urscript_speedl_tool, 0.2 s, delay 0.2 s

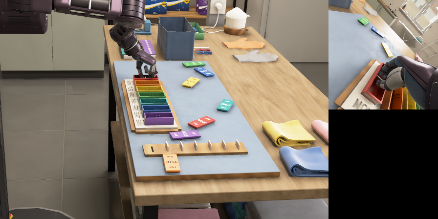R -30 716 1882, 0 100 0, 98 0 18, 9, tips 13 28 105, 20 51 105, 6 50 105, -9 34 53, -18 34 46. Base. Camera 773, 2 41 91, 100 -5 0

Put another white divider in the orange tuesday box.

speedl(in_tool([-0.043, 0.000, -0.061, 0.00, 0.00, 0.00]), a=5)
rq_move(213)
set_thumb([0.000, -0.008, -0.001])
set_index([0.000, 0.010, 0.000])
set_middle([0.000, 0.011, -0.001])
set_ring([0.000, 0.000, 0.000])
set_little([-0.001, 0.000, 0.005])
set_base([0.000, 0.000, 0.00])
